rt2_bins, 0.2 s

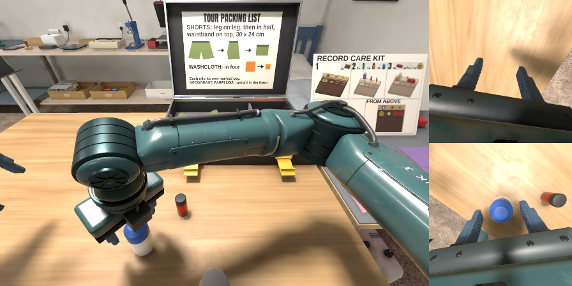R 301 154 874, 16 20 -97, 76 -64 0, 65. L 333 381 939, 34 0 -94, -94 0 -34, 60. Base. Head 0 38. Camera 116 0 1209, 79 0 -62, 0 -100 0

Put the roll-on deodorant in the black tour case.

0 128 128 116 128 128 128 113 128 128 128 128 128 128 116 128 128 128 128 128
